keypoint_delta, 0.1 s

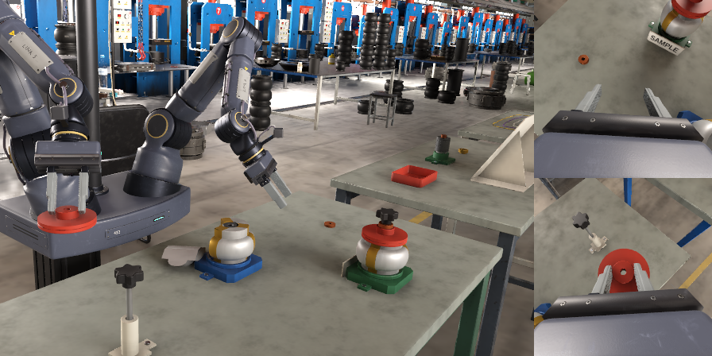R -338 348 909, 14 78 -61, -97 0 -22, 39. L 69 441 1305, 63 77 -9, -17 2 -99, 76. Base. Camera 554, 2 29 96, 100 -6 0

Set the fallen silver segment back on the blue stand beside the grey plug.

R500499500489500497512499503 L449483473497501500502497499 B500500500
